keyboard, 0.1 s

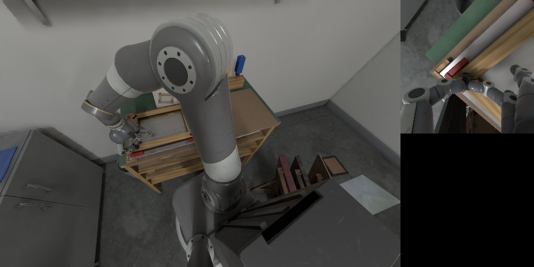R -325 594 325, 0 100 1, 46 -1 89, 5, tips 0 -17 158, 30 95 176, 0 12 160, -30 95 176. Base. Head -29 56. Camera 663, 0 83 56, 100 0 0

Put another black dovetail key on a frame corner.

> f2 x5
